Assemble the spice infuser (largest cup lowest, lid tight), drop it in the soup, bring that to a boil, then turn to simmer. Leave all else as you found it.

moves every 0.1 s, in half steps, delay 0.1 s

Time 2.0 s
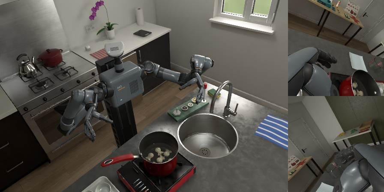C539 R431689430574537444441496419096t517487622i529606624m506607625r482607621e352739487 L546694490427544447432468566096t517513622i529394624m506393625r482393621e553736585

hold
R500496500 L500496500
R500490500e500490500 L500490500e500490500
R500480500e500480500 L500480500e499480502
R499470502e499472502 L499470502e499470502
R499462502e499464502 L499462502e500464500
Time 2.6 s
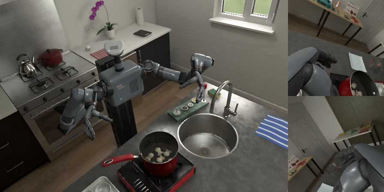C539 R431685430574537444441496419096t517487622i529606624m506607625r482607621e352735487 L546689489427544447432468566096t517513622i529394624m506393625r482393621e554732585

R499454502e500456500 L499454502e500456500
R500448500e502448496 L500448500e501450498
R500446500e500448496 L500446500e501448498
R500454500e501454498 L500454500e501454498
R500458500e500458500 L500458500e500458500
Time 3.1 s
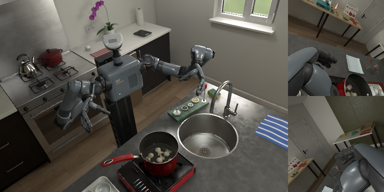C539 R431671430574537444441496419096t517487622i529606624m506607625r482607621e352722486 L546676490427544448432468566096t517513622i529394624m506393625r482393621e554719584

R500458500e500458500 L500458500e500458500
R500458500e500458500 L500458500e500458500
R500460500e499460502 L500460500e499460502
R499458502e499458502 L500458500e499460502
R499456502e500458500 L499458502e500458500
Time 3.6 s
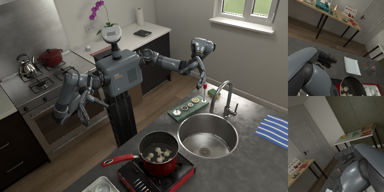C539 R431660430574537444441496419096t517487622i529606624m506607625r482607621e352710487 L546665489427544447432468566096t517513622i529394624m506393625r482393621e554708584

R500456500e501456498 L499456502e500458500
R500460500e500458500 L500458500e500458500
R500460500e500460500 L500458500e500458500
R500462500e500462500 L502462501e499462502
R500460500e500460500 L502462501e500462500
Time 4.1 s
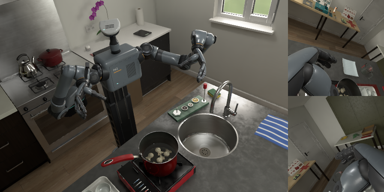C539 R431650430574537444441496419096t517487622i529606624m506607625r482607621e352701486 L546654490427544448432468566096t517513622i529394624m506393625r482393621e554698584

R499460502e500460500 L500460500e500462500
R499460502e500462500 L500460500e500462500
R500464500e500464500 L500464500e499462502
R500460500e500460500 L500462500e500462500
R500462500e500462500 L499462502e500462500
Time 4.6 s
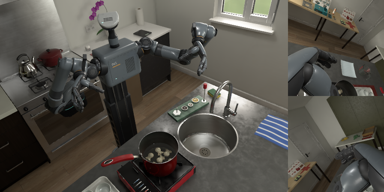C539 R431639430574537444441496419096t517487622i529606624m506607625r482607621e352690486 L546644490427544447432468566096t517513622i529394624m506393625r482393621e554688585

R500462500e500462500 L499462502e500462500
R500464500e499464502 L500464500e500464500
R500468500e498468504 L500468500e499466502
R499478502e500478504 L500478500e498474504
R499488502e501488503 L500488500
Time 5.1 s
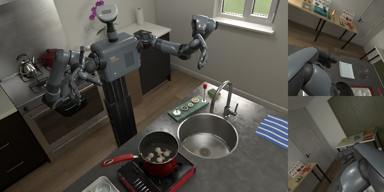C539 R431630429574537444441496419096t517487622i529606624m506607625r482607621e352680487 L546635490427544447432468566096t517513622i529394624m506393625r482393621e554678585

R500496500
L500498500
hold
hold
hold
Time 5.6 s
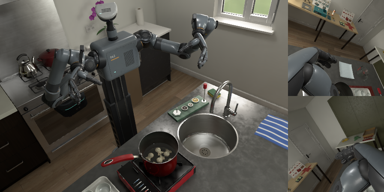C539 R431629429574537444441496419096t517487622i529606624m506607625r482607621e352679487 L546634489427544448432468566096t517513622i529394624m506393625r482393621e554676585

B496500504
B484500515
B468499531
R496494514 L493494515 B455498545
L490490528 B449498550
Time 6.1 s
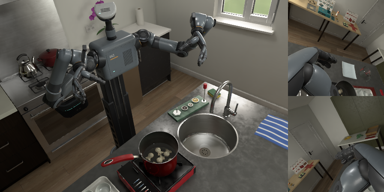C539 R438630436578538451448496415096t517487622i529606623m506607625r482607621e353679491 L547635505432545442428467561096t517513622i529394623m506393625r482393621e546676604

B450498547
B458498539
B471499527
B488500509
R514514469 L515512467
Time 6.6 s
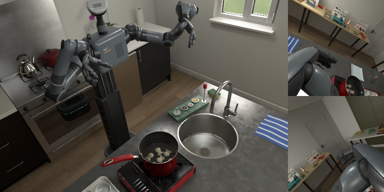C539 R442627459584536460459495409096t517487622i529606623m506607625r482607621e354679495 L541632542440544433420469551096t517513622i529394623m506393625r482393621e531677633

hold
hold
hold
hold
hold
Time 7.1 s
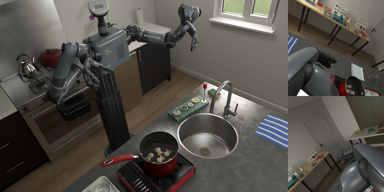C539 R442629456584537460459496409096t517487622i529606623m506607625r482607621e353679496 L543634537439544434421468552096t517513622i529394623m506393625r482393621e531676632

hold
hold
L507504490
hold
L497496507m500507500r500502500
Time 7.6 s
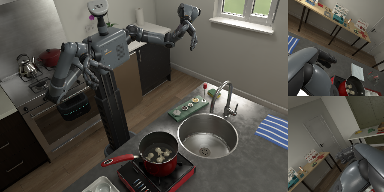C539 R443629454584538460459496409096t517487622i529606623m506607625r482607621e353679496 L543634536439545434421468551096t517513622i529394623m506393625r482393621e531676632

Lm500533495r502520501
Lm500555474r504551488
Li500501500m500550458r505561459
Lm500527462r503541450
hold
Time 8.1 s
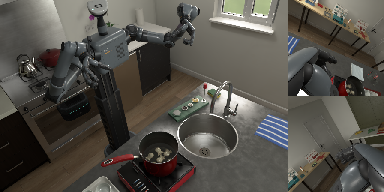C539 R443629455584537460459496409096t517487622i529606623m506607625r482607621e353679496 L543634537439544434420468552071t517513622i529395624m506455585r487459584e531676632

Lm500502493
Lm500500495r500500494
Lm500500496r500500496
L499498502499500502500
L501498503495498506500
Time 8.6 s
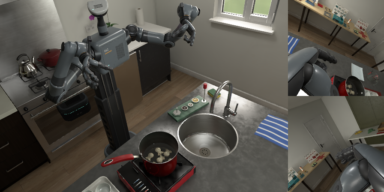C539 R442629456584537460459496409096t517487622i529606623m506607625r482607621e353679496 L543633538439544434420468552071t517513622i529395624m506456576r487460568e531676632

L503496503491496511500e499508517
L501490507487494518500e499508528
L502486514484492526500e497512531
L504480521478490534500e495518541
L504476526475488541500e493520550
